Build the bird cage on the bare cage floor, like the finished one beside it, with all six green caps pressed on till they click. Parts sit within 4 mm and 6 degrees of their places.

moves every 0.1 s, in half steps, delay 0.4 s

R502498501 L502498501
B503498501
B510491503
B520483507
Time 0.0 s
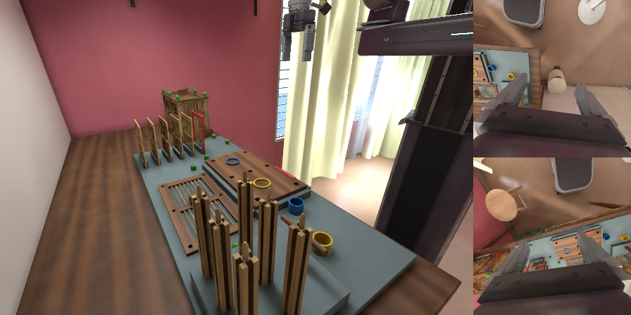C525 R546503444499600500542501409094e580385447 L598505294501600500541500409094e625393329

B530475510
B538469512
B543464514
B546461515
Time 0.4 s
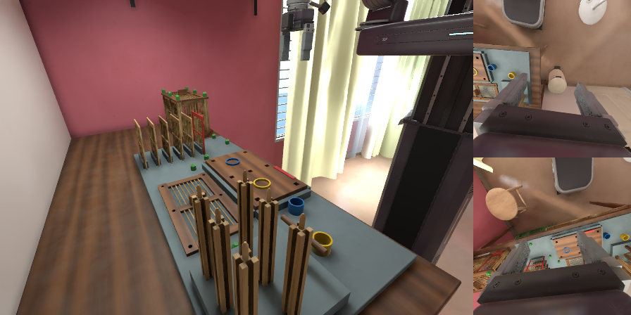C525 R544502444499600500542501409094e578385447 L596505295500600501542500409094e623393329

B548460516
B547461516
B543464514
B538468512
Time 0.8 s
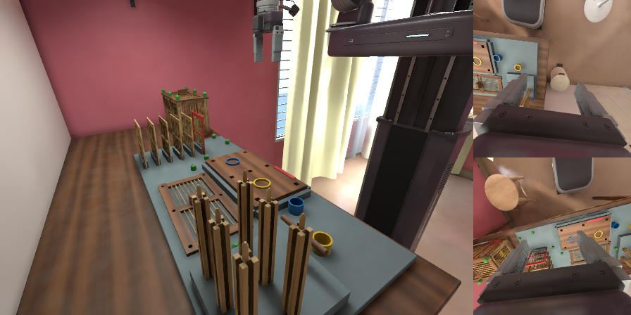C525 R520503446499600500546500411094e557385450 L578505299501600500545500411094e606393334

B531474510
B523481508
B513490504
hold
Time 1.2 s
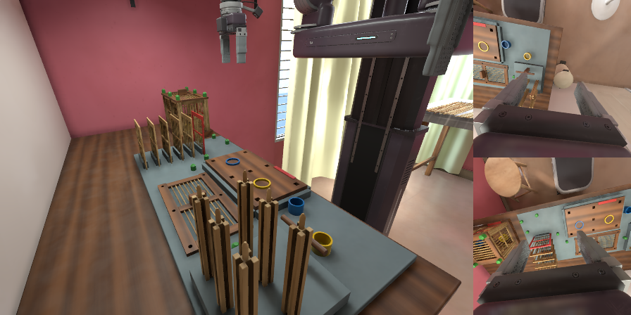C525 R493503446499600500550500413094e530385453 L558505303501600500549500413094e585393338

hold
hold
hold
hold
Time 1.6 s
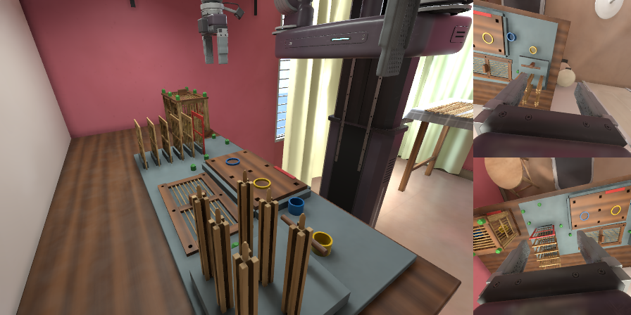C525 R481503447500600500551500414094e516385453 L549504304501600500551500414094e573393341

hold
R500508503e500508500 L500508503e500508500
R506522502e500524500 L504522501e500524500
R506534502e500538500 L506534502e500536500
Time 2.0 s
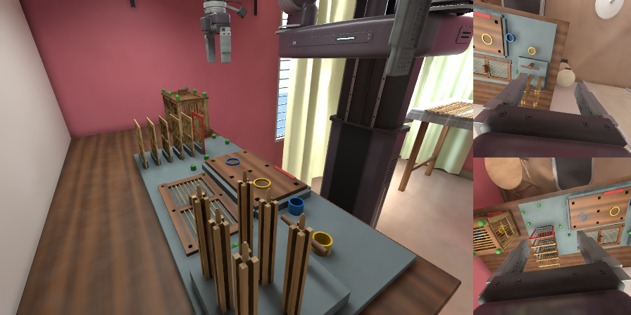C525 R483503446499600500551501414094e516385453 L551505303501600501551500414094e573393340

R502538501e500542500 L503538502e500540500
R500532500e503536500 L502532501e502536501
R502518501e503520500 L500516500e502522501
hold
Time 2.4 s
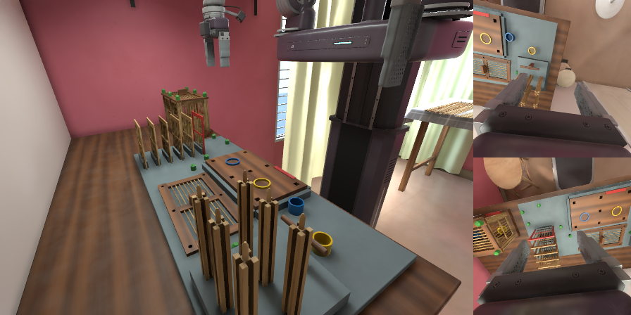C525 R483506446499600500551500414094e516387453 L550507303501600500551500414094e573395340

hold
hold
hold
R495496503500496500460 L498512509500500500460
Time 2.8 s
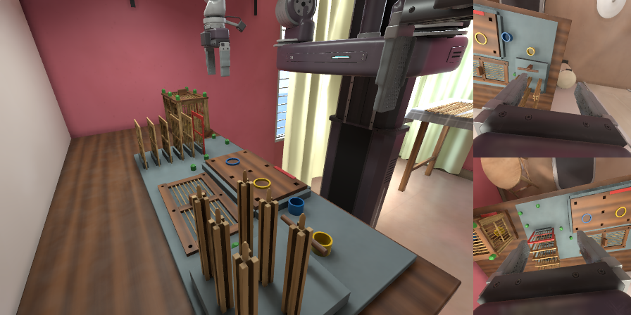C525 R483513446499600500551501414094e516394453 L550514303501600501551500414094e573402340

R490494510500492500460 L495530516501500498460
R478500518500484500460 L490556525502500497465
R466508527500474500469 L487580533502500494500
R458512530500468500500 L483592538503500492500
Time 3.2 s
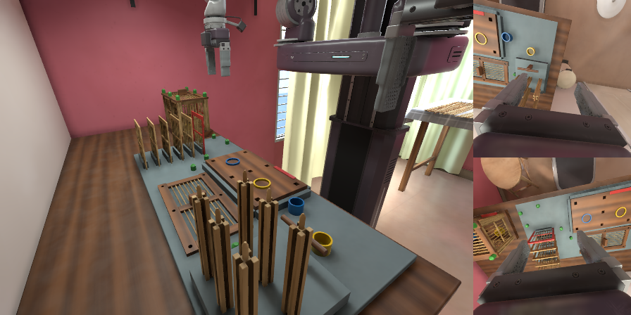C525 R483512446499600500551501414094e516394453 L550514303501600500551500414094e573402340

R457514532500468500500 L482596539504500495500
R455514534500468503500 L483598540504500495500
R455512534500466503500 L486598543502500494500
R457512532500466503500 L485596542502500494500
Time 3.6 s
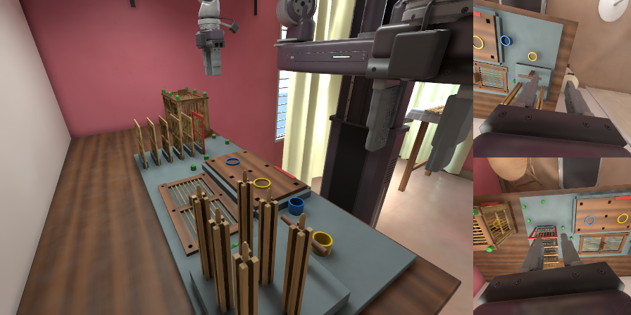C525 R477513451500600500564500423034e513395455 L547529309505600503551500414052e567409336

R458512533502466501500 L482596542504500495500
R457512532500468500500 L483592538502500497500
R457514532500468500500 L485586534502500497500
R461514530500470503500 L490564528502500497500
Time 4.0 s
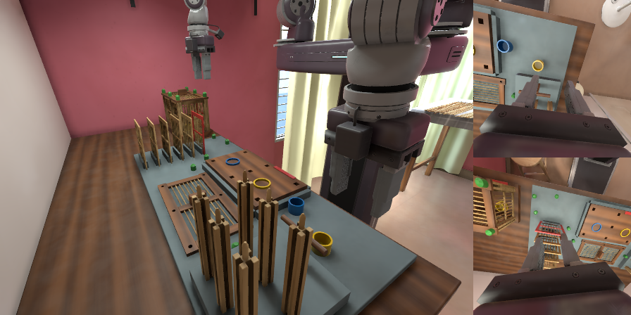C525 R466516457499600500581501442034e505400458 L544550318510599505551499414052e555425331

R466510527500472503500 L495542516
R477508520502480501500 L499522507
R488510511502490501500 L502510504
R496508505 L500504500
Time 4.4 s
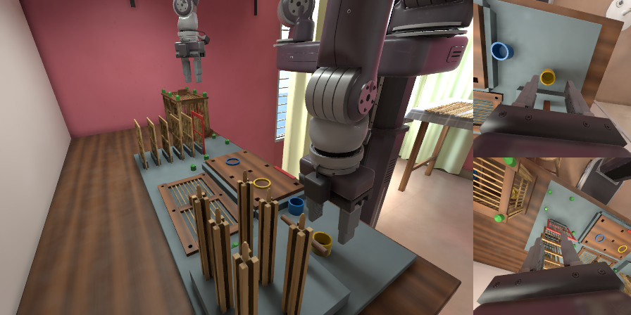C525 R457520464500600500593500464034e498405462 L540570326514599508551500414052e545443331

R500506500
hold
R503500500
L503498500
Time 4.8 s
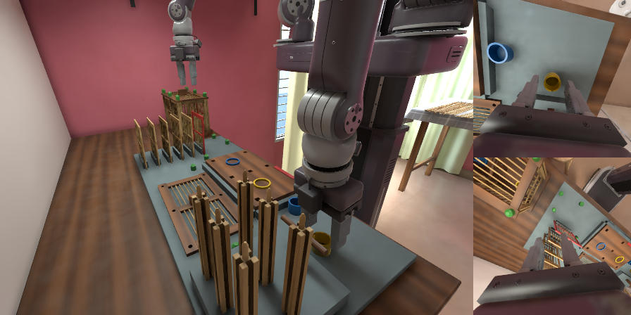C525 R452522468499600500597501476034e494408464 L539575328514599508551500414052e542449331

hold
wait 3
R504498501 L503498500
R506496499
L504498501
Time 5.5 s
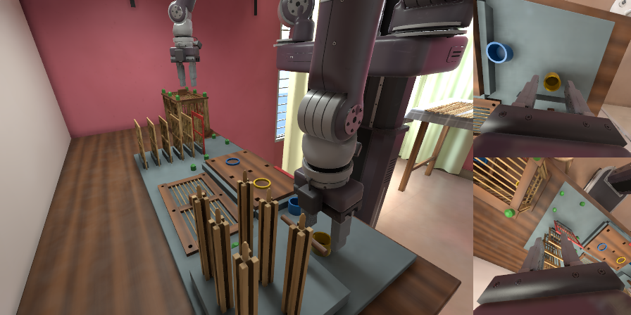C525 R452523468499600500597501476034e493409465 L539575327514599508551500414052e543450331

hold
R502498501
hold
L502504501
L504516501500498500500
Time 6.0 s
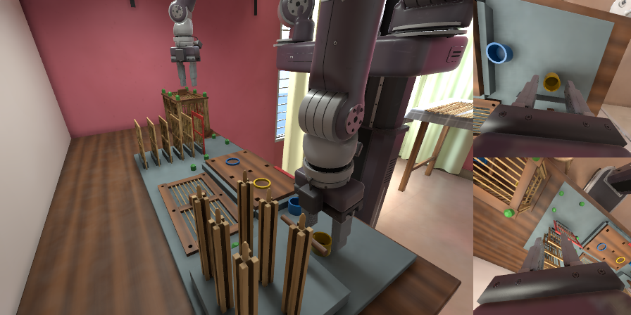C525 R452523468499600500597501476034e494409464 L540575327514599508551500414052e543449331

L506524502
L506524502
L504518501
L504510501
L503504502
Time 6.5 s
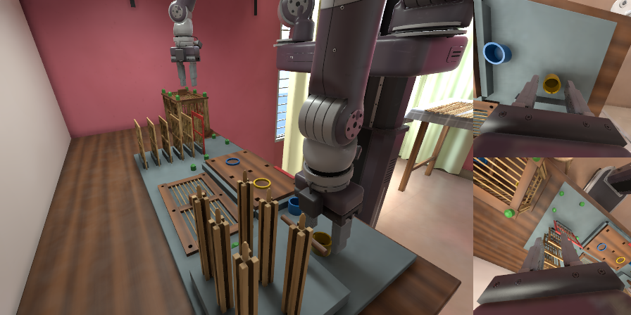C525 R452523468499600500597501476034e494409465 L540576328514599508551500414052e542451331

hold
L503500500
L503500500500500500460
L502498501500500500460
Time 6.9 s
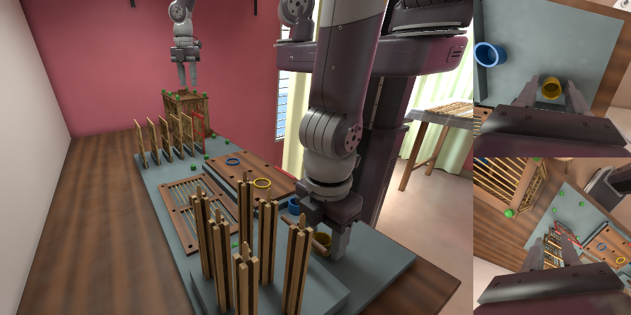C525 R452523468499600500597501476034e494409465 L541581328514599508552500414052e542455330

L500498500500500500465
hold
hold
L503498500
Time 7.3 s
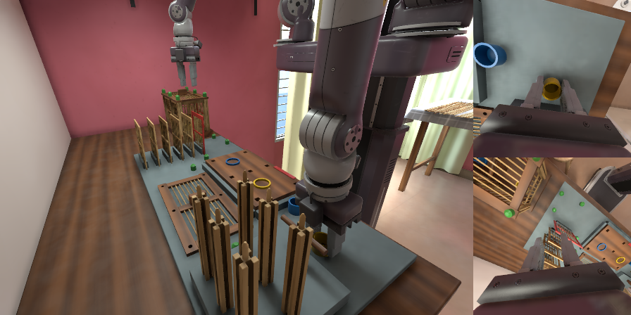C525 R452523468499600500597501476034e494409465 L541581328514599508552500414035e542455330

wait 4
L502484501
L499468504
L493464522
L482466545
